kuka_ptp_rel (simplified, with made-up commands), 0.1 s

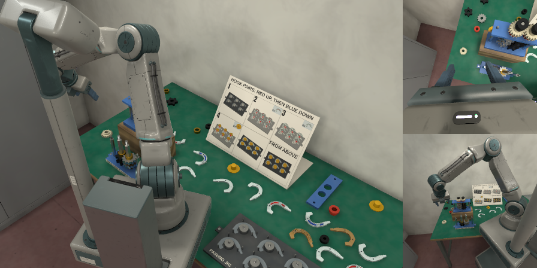R joints -21 30 57 104 -60 68 -72, 378 417 1127, 49 -5 -87, -10 -100 0, 71. Torso joints 588. Base. Camera -633 -353 1971, 72 23 -66, 30 -95 -1

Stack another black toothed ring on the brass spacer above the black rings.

PTP_REL {A1 -0.39, A2 0.47, A3 0.21, A4 -1.33, A5 -0.25, A6 0.04, A7 -1.85}
